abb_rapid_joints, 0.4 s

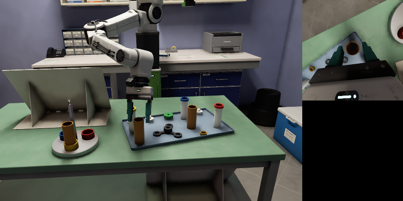R joints 54 78 -99 87 -119 67 54, 898 -88 104, 35 -9 -93, -24 -97 0, 58. Torso joints 541. Base. Camera 1651 -84 470, -93 5 -36, 7 100 -2
MoveAbsJ [54.2,77.5,-99.2,86.8,-119.2,67.0,53.6], vmax, fine, tool0;
g_MoveTo 58.1;
Set_torso [540.6];
Set_base [0.0,0.0,0.0];

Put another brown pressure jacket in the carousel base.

MoveAbsJ [54.1,76.6,-99.9,86.2,-120.1,66.1,53.6], vmax, fine, tool0;
g_MoveTo 32.1;
Set_base [0.1,0.0,0.0];
